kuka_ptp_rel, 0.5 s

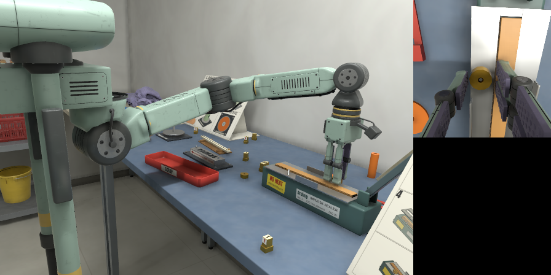R joints -6 103 83 75 78 100 18, 728 -317 949, 0 -1 -100, -100 -3 0, 33. Torso joints 617. Base. Camera 17 -745 1246, 55 79 -27, 82 -56 2

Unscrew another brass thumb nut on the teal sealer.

PTP_REL {A1 0.13, A2 -1.95, A3 -2.41, A4 0.19, A5 2.44, A6 1.70, A7 61.82}
